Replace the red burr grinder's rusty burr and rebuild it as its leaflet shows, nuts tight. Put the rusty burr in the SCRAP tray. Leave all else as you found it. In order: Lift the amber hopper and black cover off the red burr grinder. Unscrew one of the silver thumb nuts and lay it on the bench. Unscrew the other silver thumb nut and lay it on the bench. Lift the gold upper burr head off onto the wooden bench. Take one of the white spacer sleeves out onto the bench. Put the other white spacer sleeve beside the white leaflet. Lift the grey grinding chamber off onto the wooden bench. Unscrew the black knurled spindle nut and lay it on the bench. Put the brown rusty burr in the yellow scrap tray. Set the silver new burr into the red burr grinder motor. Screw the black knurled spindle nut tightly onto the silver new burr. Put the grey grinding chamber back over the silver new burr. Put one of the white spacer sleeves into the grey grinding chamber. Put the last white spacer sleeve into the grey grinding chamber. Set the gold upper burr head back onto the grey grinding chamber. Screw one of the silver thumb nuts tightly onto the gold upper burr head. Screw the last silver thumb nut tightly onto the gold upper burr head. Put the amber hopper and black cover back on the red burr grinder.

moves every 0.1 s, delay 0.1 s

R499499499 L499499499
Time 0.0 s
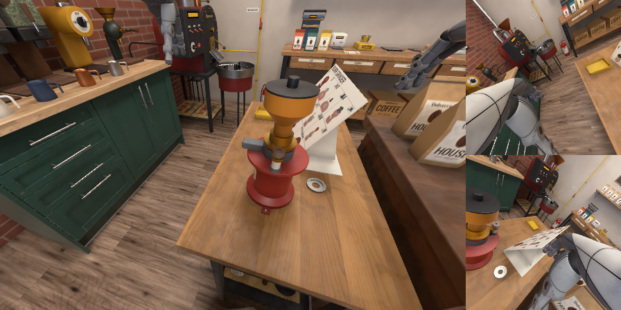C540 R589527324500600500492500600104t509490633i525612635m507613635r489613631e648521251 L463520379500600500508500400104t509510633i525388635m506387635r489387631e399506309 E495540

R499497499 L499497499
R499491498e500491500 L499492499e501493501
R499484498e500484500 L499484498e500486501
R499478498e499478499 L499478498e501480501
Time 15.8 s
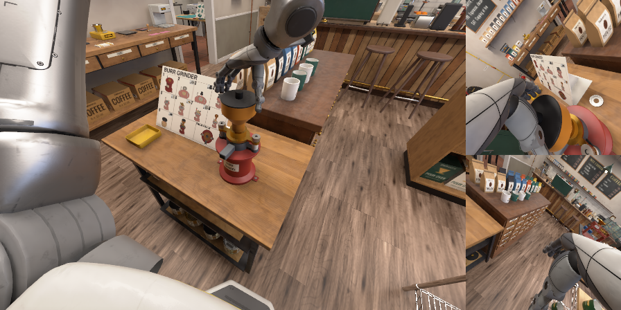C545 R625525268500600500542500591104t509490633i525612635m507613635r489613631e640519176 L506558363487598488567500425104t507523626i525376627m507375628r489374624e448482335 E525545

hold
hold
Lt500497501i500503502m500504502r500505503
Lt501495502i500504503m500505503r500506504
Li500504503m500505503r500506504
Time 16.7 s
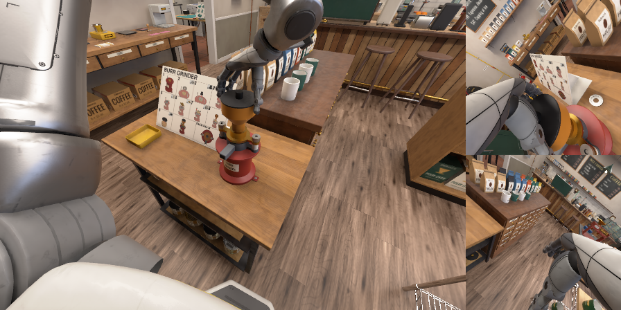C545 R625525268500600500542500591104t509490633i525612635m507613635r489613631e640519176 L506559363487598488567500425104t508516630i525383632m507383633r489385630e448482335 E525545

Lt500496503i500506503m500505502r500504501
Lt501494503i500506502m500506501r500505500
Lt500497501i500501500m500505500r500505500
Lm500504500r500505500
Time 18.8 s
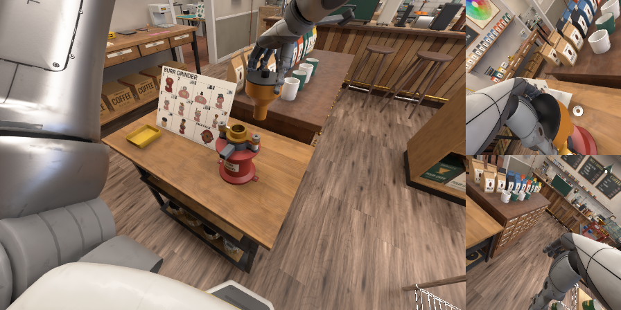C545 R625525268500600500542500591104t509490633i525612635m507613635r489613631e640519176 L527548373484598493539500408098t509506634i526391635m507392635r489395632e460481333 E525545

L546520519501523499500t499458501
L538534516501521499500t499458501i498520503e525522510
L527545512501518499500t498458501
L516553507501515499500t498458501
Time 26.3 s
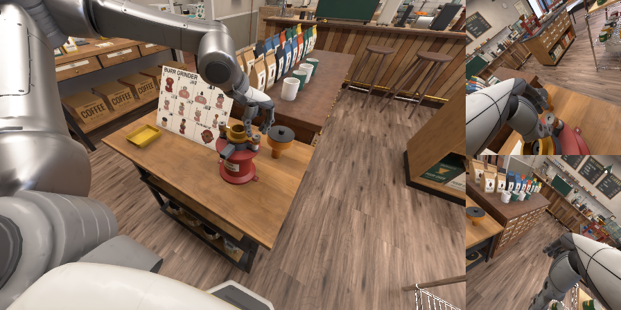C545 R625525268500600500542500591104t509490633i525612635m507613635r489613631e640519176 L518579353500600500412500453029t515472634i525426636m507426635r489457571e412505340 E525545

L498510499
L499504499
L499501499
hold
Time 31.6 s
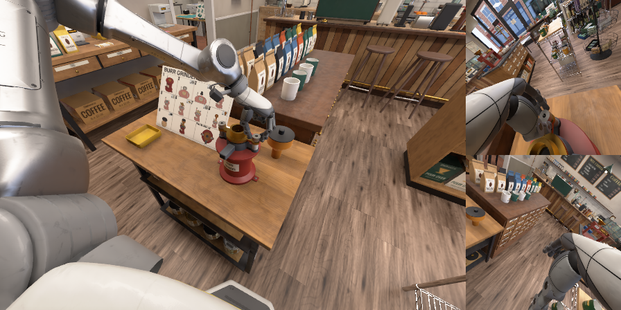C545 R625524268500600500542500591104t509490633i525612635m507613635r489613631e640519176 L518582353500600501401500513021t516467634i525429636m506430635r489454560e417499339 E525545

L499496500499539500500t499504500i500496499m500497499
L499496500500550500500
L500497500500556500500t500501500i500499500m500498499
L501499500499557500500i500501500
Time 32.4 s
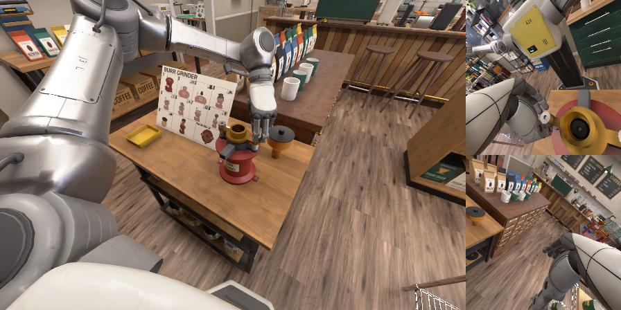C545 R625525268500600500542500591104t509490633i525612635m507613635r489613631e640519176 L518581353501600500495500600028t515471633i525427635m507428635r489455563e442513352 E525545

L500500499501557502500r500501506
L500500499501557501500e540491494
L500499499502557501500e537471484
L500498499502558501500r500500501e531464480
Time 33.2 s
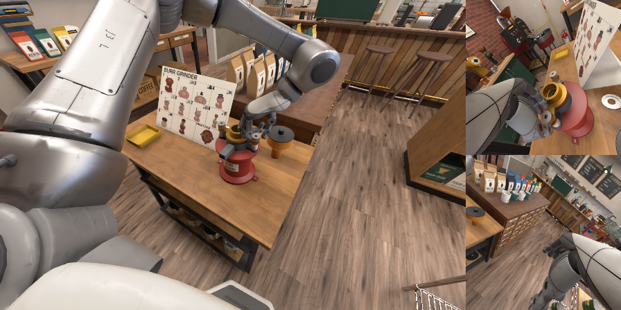C545 R625525268500600500542500591104t509490633i525612635m507613635r489613631e639519176 L518581353500600499598499478028t515471634i525427635m507427635r489456571e466495343 E525545

L498498500501558500500
L498498499501558500500
L498499499501557499500
L499499499501557499500
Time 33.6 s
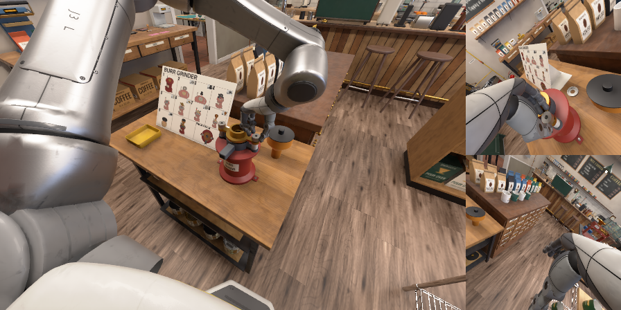C545 R625524268500600500542500591104t509490633i525612635m507613635r489613631e640519176 L518581353499600499546500411028t515471634i525427635m506427635r489456571e452490341 E525545

L498499499500558499500
L498499499500557499500
L498499499500555498500e439517497
L498499499500553498500
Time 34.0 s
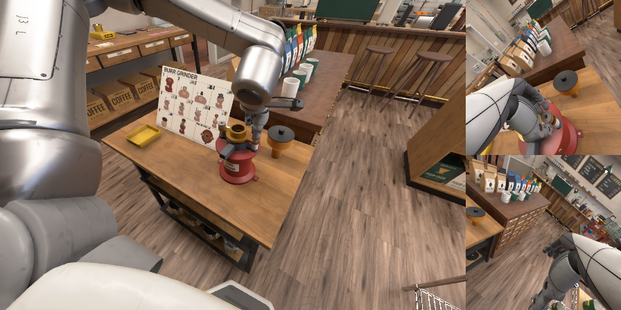C545 R625524268500600500542500591104t509490633i525612635m507613635r489613631e640519176 L518581352498600500472499404028t515471634i525427635m506427635r489456571e433494342 E525545

L498500500500548498500
L498504501499539498500
L499504501499525498500
L499502500499511498500
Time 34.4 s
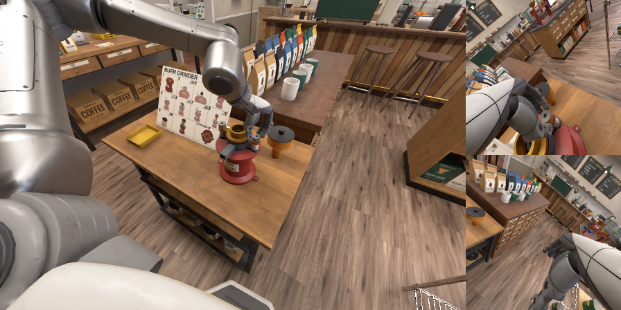C545 R625525268500600500542500591104t509490633i525612635m507613635r489613631e640519176 L518582352498600500414499449028t515471634i525427635m506427635r489456571e414505341 E525545

hold
L499499499
hold
Lt500499500
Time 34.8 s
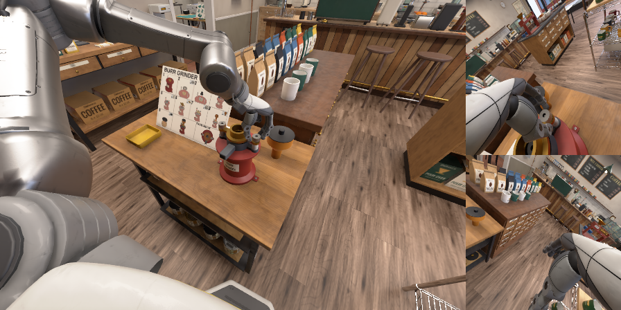C545 R625525268500600500542500591104t509490633i525612635m507613635r489613631e640519176 L518583353499600500411499454028t515471634i525427635m506427635r489456571e413506341 E525545

Lt501496500i500503500m500504500
Lt501495500i500504500m500505500
Lt501495500i500504500m500505500
Lt501496500i500499500m500505500
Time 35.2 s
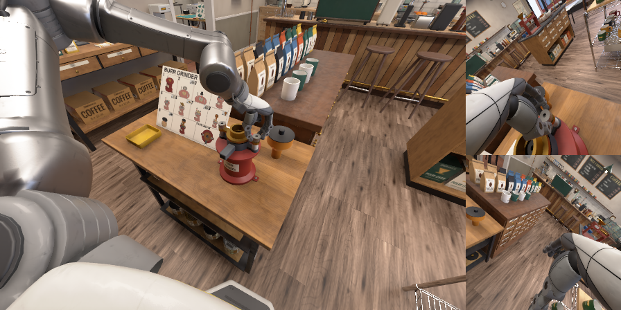C545 R625525268500600500542500591104t509490633i525612635m507613635r489613631e640519176 L518583353499600500411499454021t516467634i525429635m506431636r489456571e413506341 E525545

Lt500499499i500501499m500501499
Lt501486496i499508498m500507497r500500498
Lt502476491i498513496m500512494r500500497
Lt502476492r500500497
L499499498500491500500t502476491m499512495r500500497
L499499498500478500500t502476491i499512497r500500497e517483499
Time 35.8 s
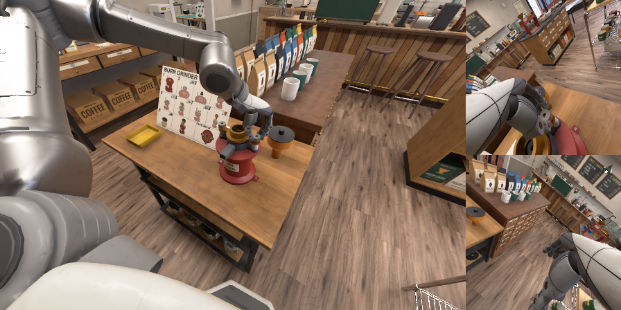C545 R625525268500600500542500591104t509490633i525612635m507613635r489613631e640519176 L518583353499600500411499454017t516465634i525431635m507432635r489456568e413506341 E525545

L500499499500465500500t502474490i498513496m499513494r500500497
L500499499501455500500t503471488i498515495m500515493r500499497e540483505
L501499499501448501500t503468486i497517495m500516493r500499497
L501499500501444501500t503468486r500499497
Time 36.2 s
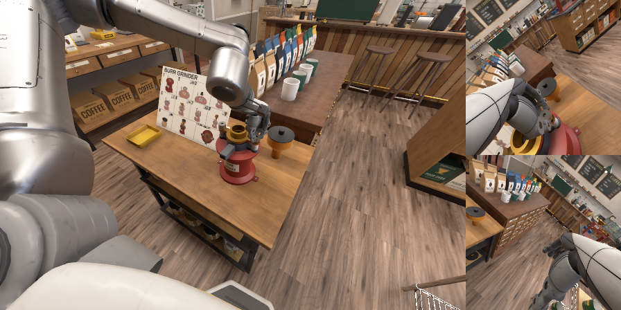C545 R625525268500600500542500591104t509490633i525612635m507613635r489613631e640519176 L518583352500600499444499417016t516464634i526431635m506433635r489456565e423499341 E525545

L501499500501443501500t503468486r500499497e566487504
L500499500501443501500t503467485i498515494
L500499500500442501500t503467485r500499499
L500500501500442501500t503467485r500499499e550506502
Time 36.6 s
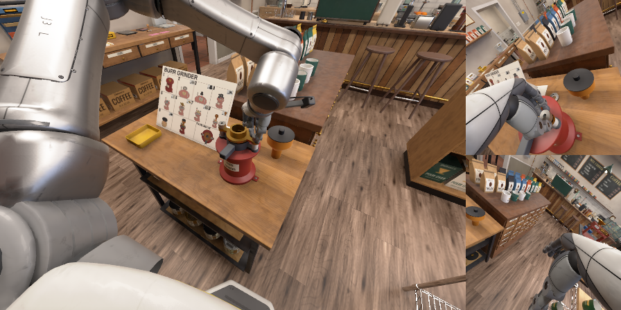C545 R625525268500600500542500591104t509490633i525612635m507613635r489613631e640519176 L518582353501600499524499403016t516465634i526432635m507433635r489455561e448494343 E525545

L500499501500442501500t503467486
L499500501500442501500t503466485i497514495
L499500502500442500500t503467485e522513504
L498499502500442500500t503467485
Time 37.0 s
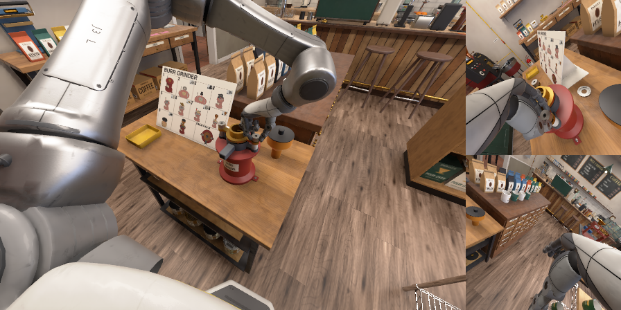C545 R625525268500600500542500591104t509490633i525612635m507613635r489613631e639519176 L518583353500600500590500456016t516465634i526432635m507433635r489454560e464498345 E525545

L498499501500442500500t503467485e504515507
L498499502499442500500t503467486
L497499501499442499500t503467486
L497499501500442499500t503467485i498516494e478512509
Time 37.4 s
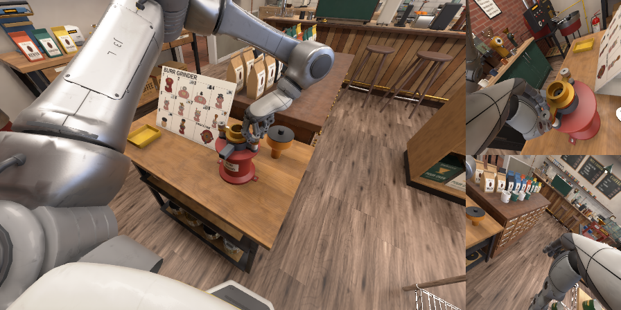C545 R624525268500600500542500591104t509490633i525612635m507613635r489613631e639519176 L519582353500600500591500540016t516465634i526432635m507433635r489454560e466503347 E525545

L497499501500442500500t503467485
L496499500500443499500t503467486
L496499500499443499500t503467486i497515495e456501501
L496499500499442499500t503467486e454497497
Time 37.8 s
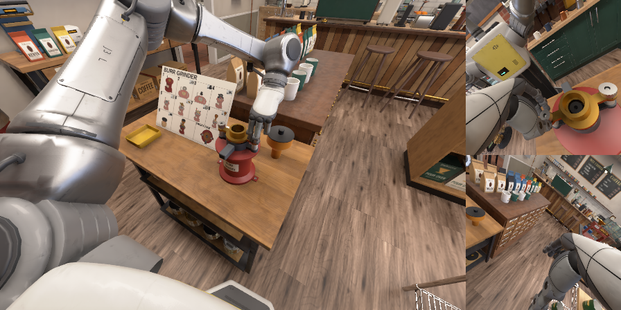C545 R625525268500600500542500591104t509490633i525612635m507613635r489613631e639519176 L518582353500600501529499596016t516465634i527432635m507433635r489454560e453507350 E525545

L496499499500442499500t503467486e450494492
L496499499500442499500t503467485e449492488
L497499499500442498500t503467485e452489484
L497499499500442498500t503467486e455490482
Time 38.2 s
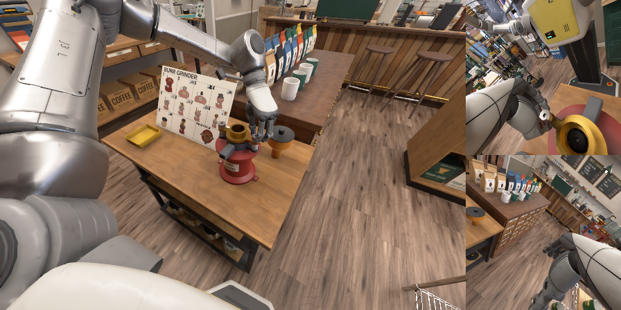C545 R625525268500600500542500591104t509490633i525612635m507613635r489613631e640519176 L518582353498600501436498577016t516465634i526432635m507433635r489454560e428502345 E525545

L497499498500447498500t503467486e464492483
L497499498500456499500t503468485e476493486
L498499498500470499500t503468485i497516494
L499499498500486499500t503468486e495497497
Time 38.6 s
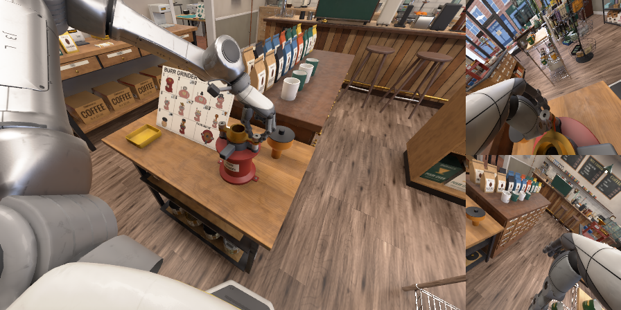C545 R625524268500600500542500591104t509490633i525612635m507613635r489613631e640519176 L518582353499600500402499521016t516464634i526432635m507433635r489454560e419498339 E525545

Lt503468486
Lt503468486
Lt503468486
Lt501481493i498509497m500509496
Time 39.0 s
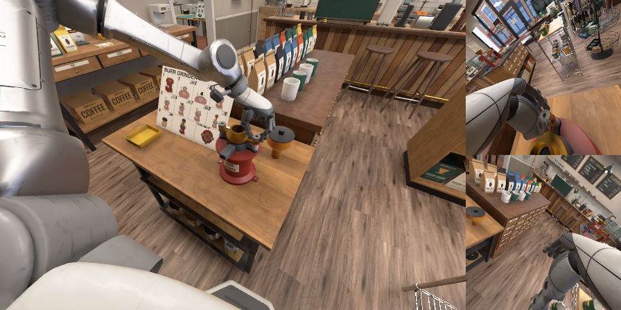C545 R625525268500600500542500591104t509490633i525612635m507613635r489613631e640519176 L518583353500600500400500509016t516465634i526432635m507433635r489454560e417498338 E525545

L499499499500501500500t500498500i500501500m500501500
Lt500501500i500499500m500499500
hold
L498498499500506500500t500500499i500499500m500499500
L499497499500519500500i500499500
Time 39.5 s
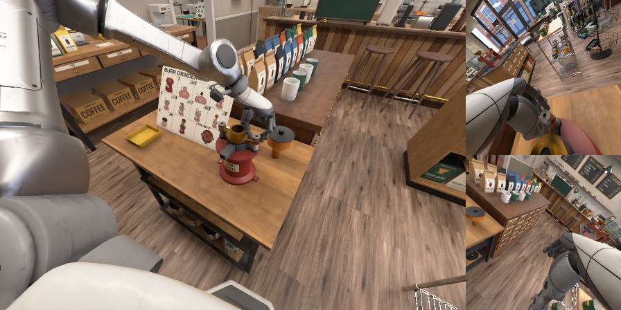C545 R625525268500600500542500591104t509490633i525612635m507613635r489613631e640519176 L518582353500600500401500511021t516467634i527430635m507431636r489454560e417499339 E525545

L499496500500533500500t500503500i500496500m500496500
L499496500499546500500t499505500m500496499r500502505
L499497500499554500500i499498500e535519521
L500498500500557500500i499500500m500499500r500501507
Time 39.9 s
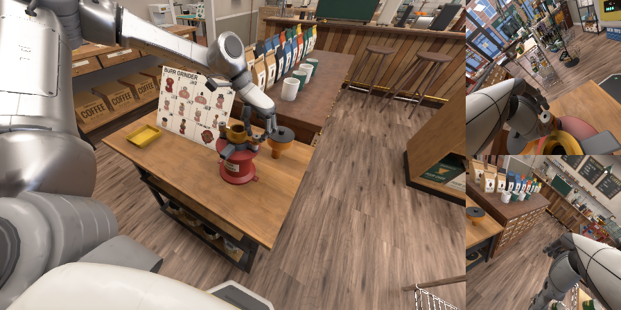C545 R625525268500600500542500591104t509490633i525612635m507613635r489613631e640519176 L518581353500600500422500562028t515471634i527427635m507427635r489455563e425508347 E525545

L501499500500558500500r500501506
L501500499500557501500t500500501m500501500r500501505
L500500499500557502500r500501503
L500499499501557502500e554501503
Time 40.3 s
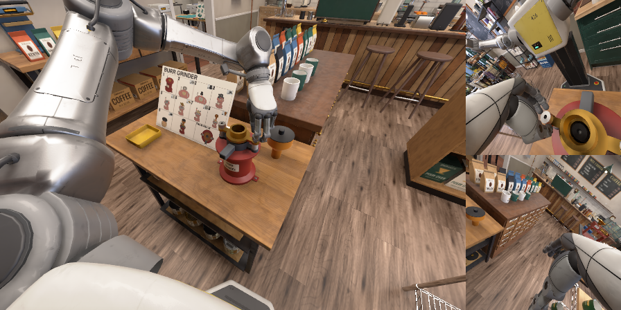C545 R625525268500600500542500591104t509490633i525612635m507613635r489613631e640519176 L518581353502600500486500599030t515472634i526427635m507426635r489456569e440512351 E525545

L500499499501557501500t500499500r500500501
L500499499501557501500
L500499499501557501500e538482490
L500499499502557501500e534465481
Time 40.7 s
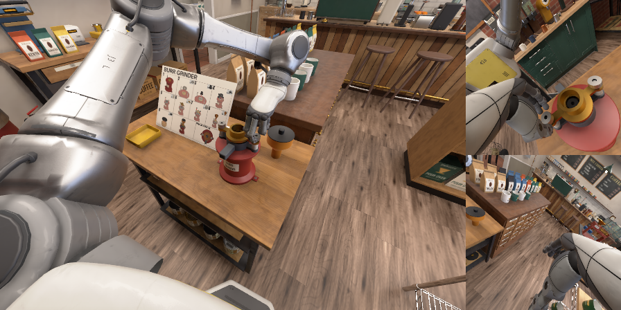C545 R625524268500600500542500591104t509490633i525612635m507613635r489613631e640519176 L519581353502600499574499567029t515472634i526427635m507427635r489457571e461509350 E525545

L499498499502558501500e524467481
L498498499502558501500
L498499499502557501500e500482490
L498499500501557500500
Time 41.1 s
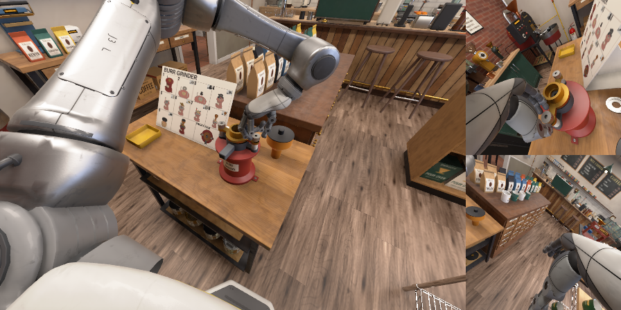C545 R625525268500600500542500591104t509490633i525612635m507613635r489613631e639519176 L518581353501600499600499497029t515472634i526427635m507427635r489457571e466500346 E525545

L498498500501557500500
L499499499501557500500e473486495
L499499499501558499500
L498498499501558499500
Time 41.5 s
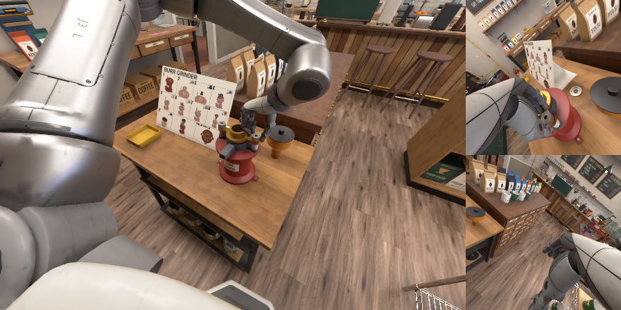C545 R625525268500600500542500591104t509490633i525612635m507613635r489613631e640519176 L518581353500600499563499422029t515472634i526427635m507427635r489457571e458493343 E525545

L498498499501557499500
L498499499500557499500
L497499499500556499500
L497499500500555498500
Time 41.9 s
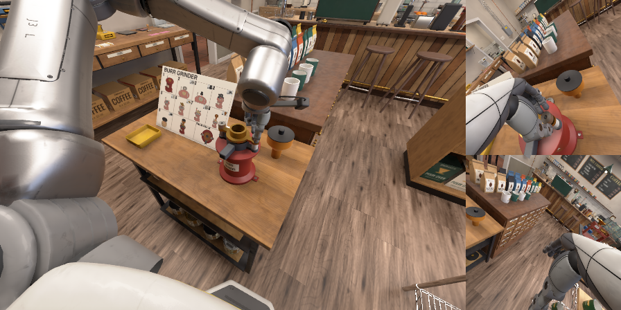C545 R625524268500600500542500591104t509490633i525612635m507613635r489613631e640519176 L519581352498600499481499402029t515472634i526427635m507427635r489457571e436495343 E525545

L498500500500551498500
L498502500500542498500e466521497
L499504500499532498500
L500503501499517498500
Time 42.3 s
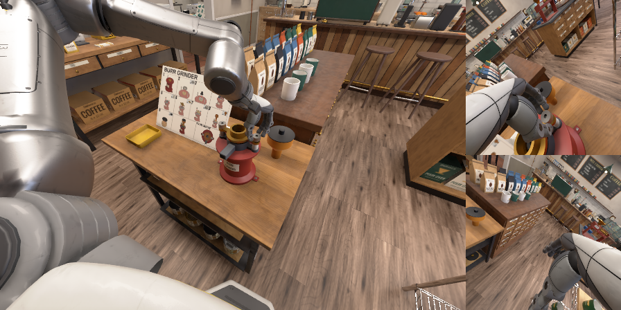C545 R625524268500600500542500591104t509490633i525612635m507613635r489613631e640519176 L518582352498600501416498446029t515472634i526427635m507427635r489457571e414506341 E525545

hold
L499499499
hold
hold
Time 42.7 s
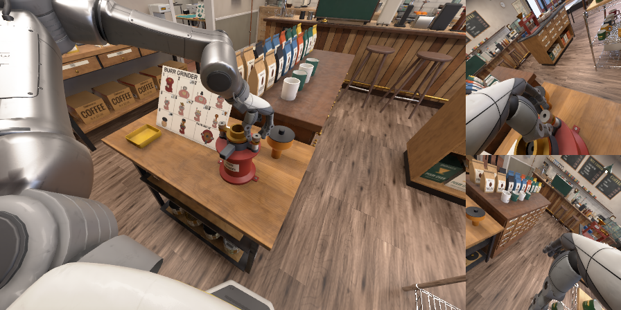C545 R625525268500600500542500591104t509490633i525612635m507613635r489613631e640519176 L518582353499600500411499454029t515472634i526427635m507427635r489457571e413507342 E525545

Lt500498500
Lt501495500i500504500m500504500
Lt501494500
Lt501495500i500505500m500504500
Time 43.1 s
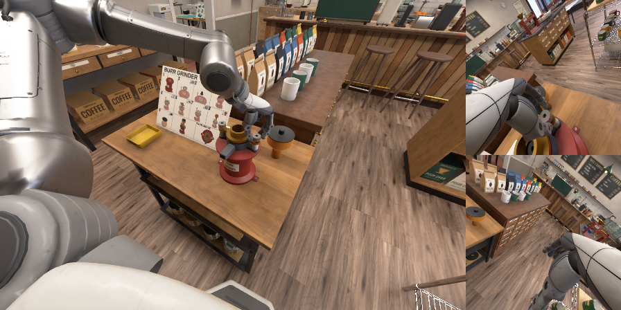C545 R625525268500600500542500591104t509490633i525612635m507613635r489613631e640519176 L518582353499600500411499454022t515468635i526430635m507430635r489457571e413507342 E525545

Lt500500499i500505500m500505500
Li500499500m500502500
Lt501489497i499504498m500504498r500500499
Lt503475492i498510496m500509495r500500497
Lt503469488i498514495m499512494
L499499499500490500500t502475492i498512497m499510496r500500497
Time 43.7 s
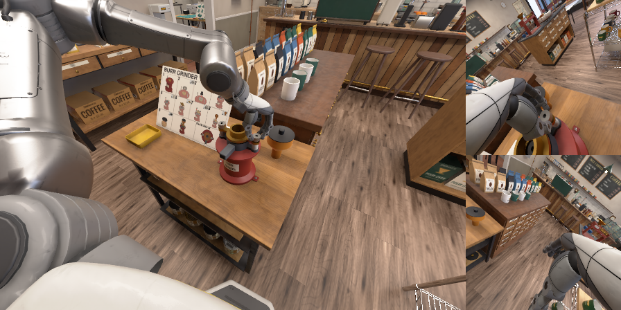C545 R625525268500600500542500591104t509490633i525612635m507613635r489613631e640519176 L518582353499600500411499454018t516466634i526431635m507432635r489457570e413507342 E525545

L499499498500476500500t502476492r500500497
L500499498500463500500t502475491i498513496m500511495r500500497
L501500499501452500500t503472489i498515495m500513494r500500497
L501500499501446501500t503469487i497517494m500515493r500499497
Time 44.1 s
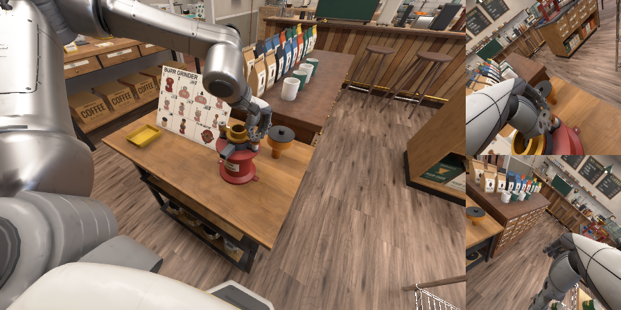C545 R625524268500600500542500591104t509490633i525612635m507613635r489613631e640519176 L518582352500600499438499422017t516464634i526431635m506432635r489457565e423500342 E525545

L501499500501443501500t503467486i497517494r500499497
L501499500501442501500t503467486r500499497
L500499500501442501500t503467485r500499498e562495504
L500500501500443501500t503467485
